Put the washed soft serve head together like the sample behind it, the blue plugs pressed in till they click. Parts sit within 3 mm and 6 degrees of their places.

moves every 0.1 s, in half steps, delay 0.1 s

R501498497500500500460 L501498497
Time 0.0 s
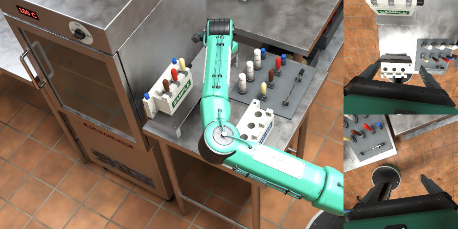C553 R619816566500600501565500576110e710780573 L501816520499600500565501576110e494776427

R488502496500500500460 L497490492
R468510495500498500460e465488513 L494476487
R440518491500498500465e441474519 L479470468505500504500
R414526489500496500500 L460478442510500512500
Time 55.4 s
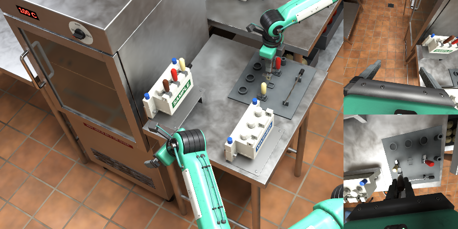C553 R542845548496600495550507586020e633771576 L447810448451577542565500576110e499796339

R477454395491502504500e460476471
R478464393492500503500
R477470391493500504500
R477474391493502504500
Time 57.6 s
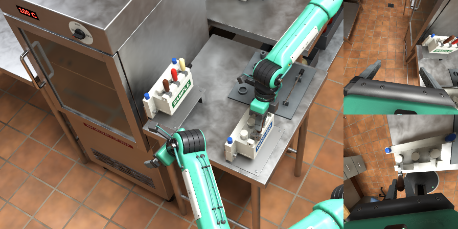C553 R526837478486597479551525582020e601761551 L446810448451577542565500576110e499796339

R501510509
R503512505502502496500
R501510497512502492500
R498506489520500487500
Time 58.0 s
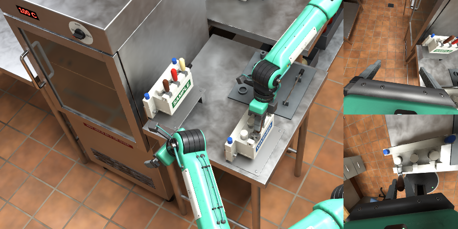C553 R525839479487597480552524582020e601762551 L447810448451577542565500576110e499796339

R499502491518500488500
hold
R503498501501500502500
R504498502
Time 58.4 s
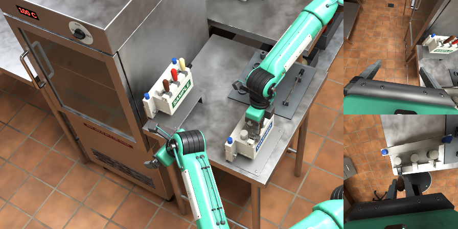C553 R524840478494599490553512584020e596760544 L446810448451577542565500576110e499796339

hold
R502498499503500498500
R500506496512500492500
R497512492520500487500
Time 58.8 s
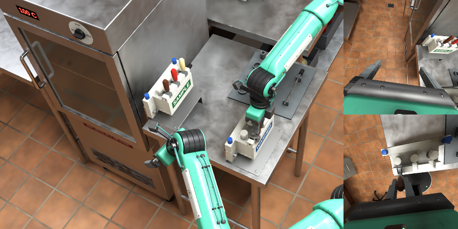C553 R524840478494599491553511584020e596760544 L447810448451577542565500576110e499796339

R494514494518500488500
R491512501e478502469
R491506508503500501500e488504489
R490500511e492506495
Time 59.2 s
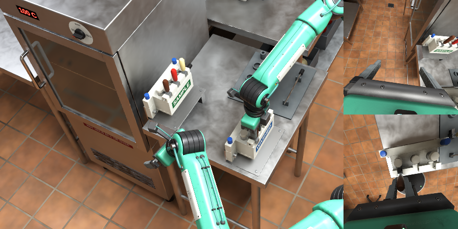C553 R522843477501600501553499585020e590760535 L446810448451577542565500576110e499796339

R491500508500500500500
R493500504
hold
R501498502
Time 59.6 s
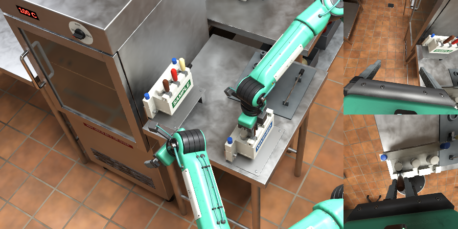C553 R520844479501600501553499585020e589761535 L446810448451577542565500576110e499796339

hold
hold
R501498502501500502518
hold
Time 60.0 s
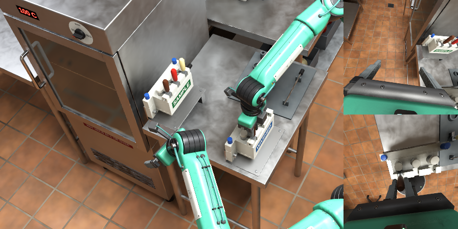C553 R520844479501600501553499585020e589761535 L447810448451577542565500576110e499796339

hold
R504498500
hold
hold
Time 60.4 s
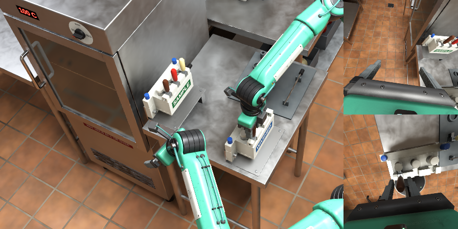C553 R520844479500600501553499585038e589760535 L446810448451577542565500576110e499796339

hold
hold
hold
R503478501
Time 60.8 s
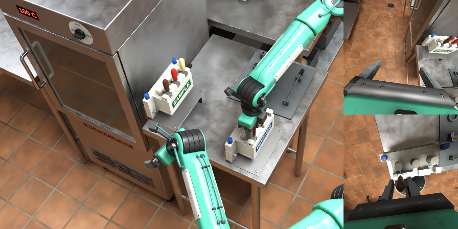C553 R520844479500600501553499585038e589760535 L446810448451577542565500576110e499796339

R503456501
R504436502
R508432509
R515444533e526480519
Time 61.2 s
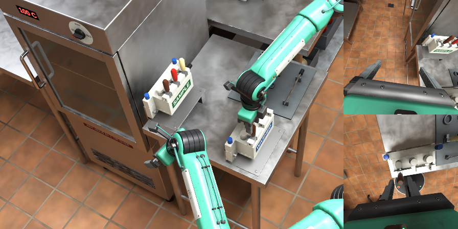C553 R520834479500600501553499585038e591758535 L446810448451577542565500576110e499796339

R524466559500498500500e536486537
R531492585e543498555
R537510598e548510567
R539522604e552516569
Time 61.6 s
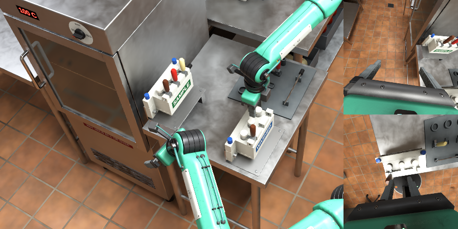C553 R525829492500600501552499585038e599754542 L447810448451577542565500576110e499796339

R540526603e551518564
R539528601500498500500e552522562
R539530601e553524559
R539530601e553526556
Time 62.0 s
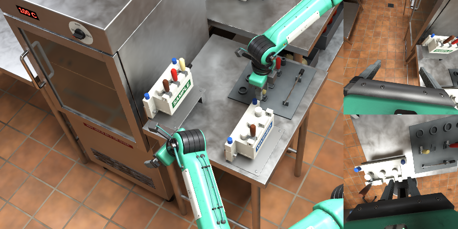C553 R532835514500600501551499586038e611757556 L447810448451577542565500576110e499796339

R538528602e553526552
R539528601e555526548
R538528599500498500500e555528545
R538528599e553530542
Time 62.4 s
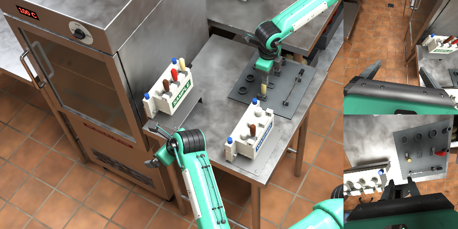C553 R540841535500600501551500586038e623762568 L447810448451577542565500576110e499796339

R538528602e553530537
R538528602501500502500e551530534
R539530601e550532532
R538532599e545532528
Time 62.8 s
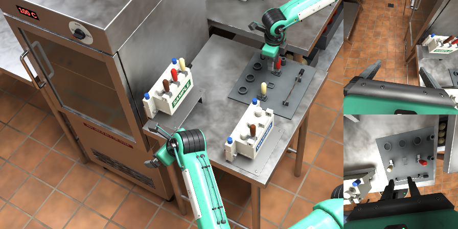C553 R547847556499600500551500586038e635768576 L446810448451577542565500576110e499797339

R536534596500498500500e539532523
R530538579
R524542556
R514538529
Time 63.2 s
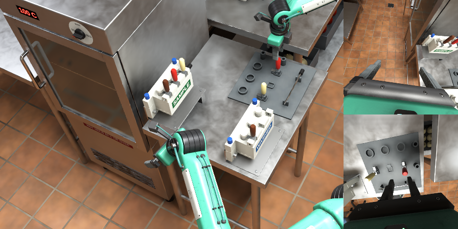C553 R553855574499600500550501587038e644775581 L447810448451577542565500576110e499797339

R505528508
R502514499
hold
hold
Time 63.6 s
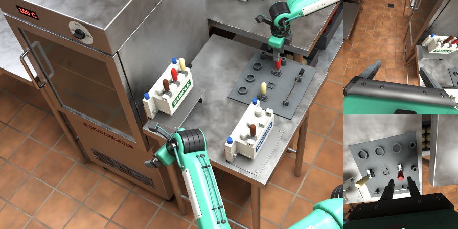C553 R554860576499600500550500587038e645778582 L447810448451577542565500576110e499797339

hold
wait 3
R503516501
R503534501
R503548501
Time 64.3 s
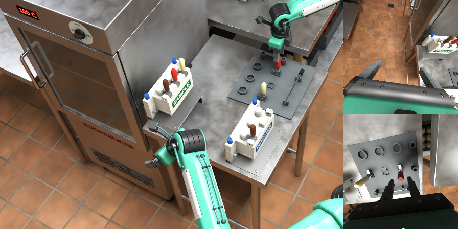C553 R554862576499600500550500587038e644779582 L447810448451577542565500576110e499797339

R503548501e482518502
R503538501502500499500
R502524499
R502510499
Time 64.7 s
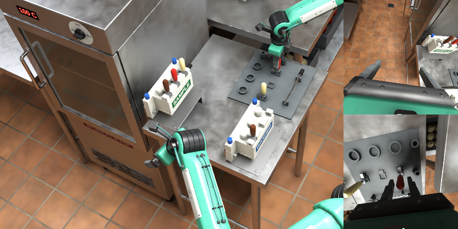C553 R554871576500600501550499587038e642782583 L447810448451577542565500576110e499796339

hold
hold
R503500501500500500462
hold
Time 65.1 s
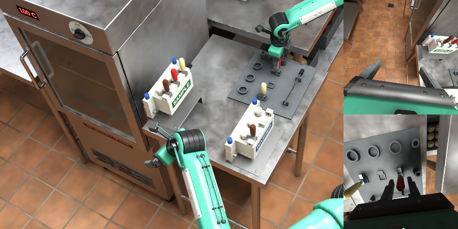C553 R554872576500600501550499587037e641783583 L447810448451577542565500576110e499796339

hold
hold
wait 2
R502478496499500503500
R499454491
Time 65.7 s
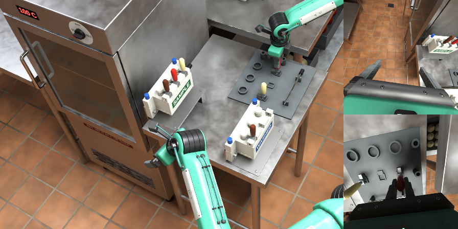C553 R554872576500600501550499587020e641783583 L447810448451577542565500576110e499796339

R494432468495502503500
R488426441492502503500
R481430419493502504500e486466485
R478440407493500504500e476466482
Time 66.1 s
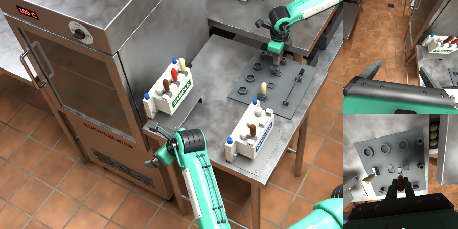C553 R552859568497600498551503586020e643779582 L447809448451577542565500576110e499796339

R476450401493500504500e469474482
R477456398492500503500e465474480
R477456398491502504500
R477456398492502505500
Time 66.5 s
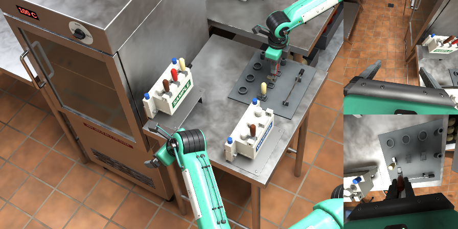C553 R547849548495600493551509586020e638772578 L446810448451577542565500576110e499796339

R477454398493500504500
R479454397493500504500e456472469
R477456398493502504500e454470466
R477456398493502504500e454474466
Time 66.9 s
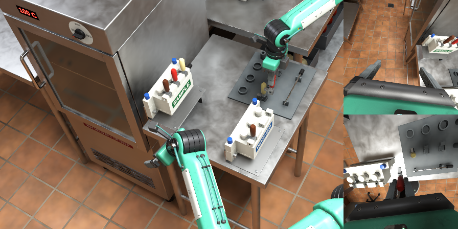C553 R541840526492599488551514585020e630766573 L446810448451577542565500576110e499796339

R477456398492500503500e453478464
R477458398492500505500e453480461
R478466400492500505500e454484463
R480478406492502505500e456488464
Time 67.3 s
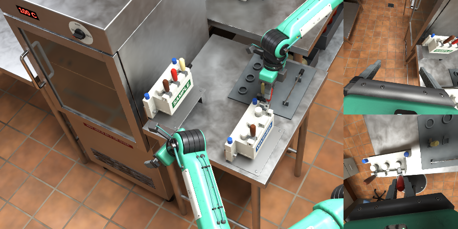C553 R536832505489598484551520584020e620760565 L446810448451577542565500576110e499796339

R484500427492502505500e459500474
R489520450493500504500e469510485
R498530475
R502526492
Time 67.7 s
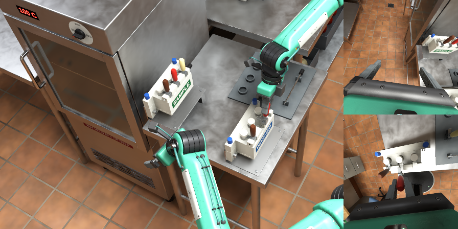C553 R532834491487597479551525582020e613759559 L446810448451577542565500576110e499796339

R504514500498500501500
hold
hold
hold
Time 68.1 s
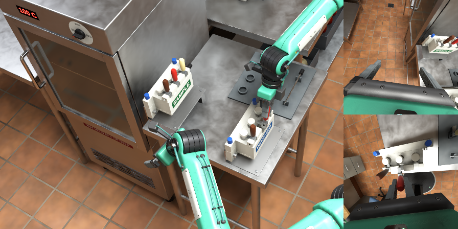C553 R533836490486597478551526582020e611761559 L447810448451577542565500576110e499796339

hold
hold
R503498501
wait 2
R504504502502500499500
R505510504
R505512504
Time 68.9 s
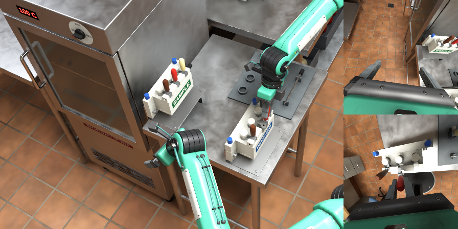C553 R533837491487597479551525582020e611761559 L447810448451577542565500576110e499796339

R505512504502500499500
R501510497512500492500
R496506491522500486500
R497502492518502488500
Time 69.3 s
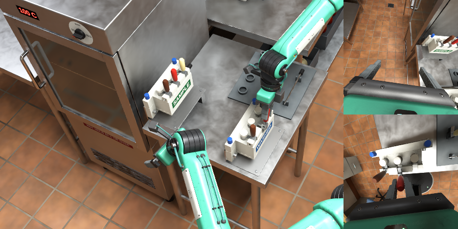C553 R532840490490598484552519583020e609761558 L447809448451577542565500576110e499796339

hold
hold
hold
R500506496513498494500
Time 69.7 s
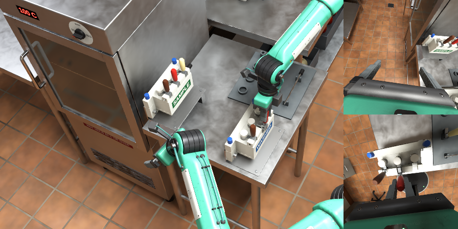C553 R532840490493599489553513584020e605759553 L447810448451577542565500576110e499796339

R496512491523498488500e454484439
R493516493520500487500
R491512501510500493500
R491508508
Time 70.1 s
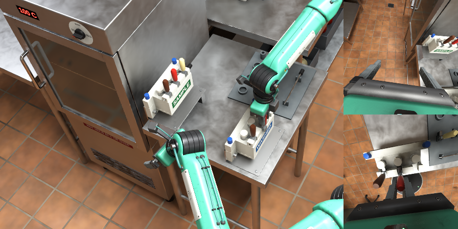C553 R530843488501600501553499585020e599757545 L446810447451577542565500576110e499796339

R489502512
R491498508
R494498506
hold
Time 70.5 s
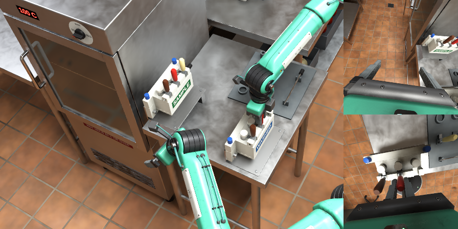C553 R528844490501600501553499585020e597758544 L447810448451577542565500576110e499796339

hold
hold
R501500502501500502518
hold
hold
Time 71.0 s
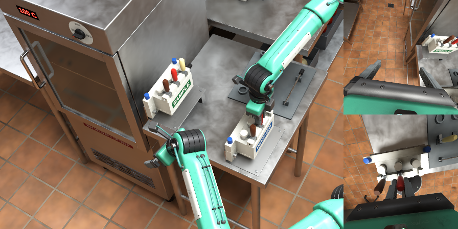C553 R527844490501600501553499585024e597759544 L447810448451577542565500576110e499796339

hold
hold
hold
hold
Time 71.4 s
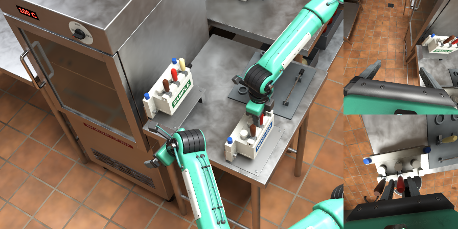C553 R527844490501600501553498585038e597758544 L446810448451577542565500576110e499796339

R504476500
R504452500
R502434503
R504434509e518476498
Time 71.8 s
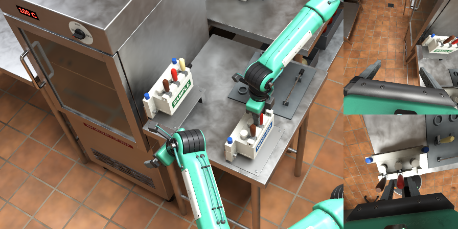C553 R527840490501600501553498585038e598757544 L446810448451577542565500576110e499796339

R508454535
R513480561
R518512586498498501500
R521534598e537526557
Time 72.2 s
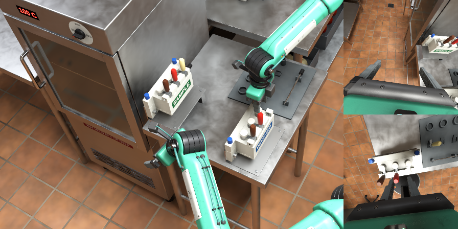C553 R528830497500600501553499585038e604754548 L447810448451577542565500576110e499796339

R521546603e538530554
R520548601501498502500e535532551
R520550601e535538551
R520550601e533538548
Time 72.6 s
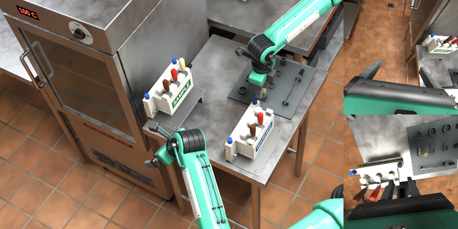C553 R532839518500600501552500586038e613759559 L447810448451577542565500576110e499796339

R521554598e531540544
R519554595500498500500e528540539
R517556577
R513554556501498502500
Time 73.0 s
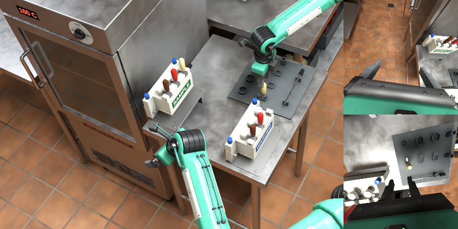C553 R535850538500600501551500586038e620767569 L447810448451577542565500576110e499796339

R510544530
R505530511
R503514501
hold
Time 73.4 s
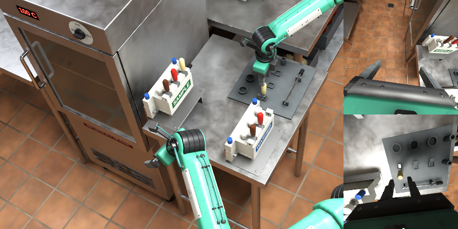C553 R537859546499600501550500587038e622773572 L447810448451577542565500576110e499796339

hold
hold
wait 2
R502516499
R502534499499500498500
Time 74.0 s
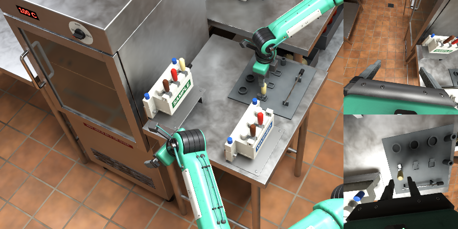C553 R537860546499600501550500587038e622773572 L447810448451577542565500576110e499796339

R503550501e481526500
R503550501e484524501
R502540499e487522501
R503526501e491516501
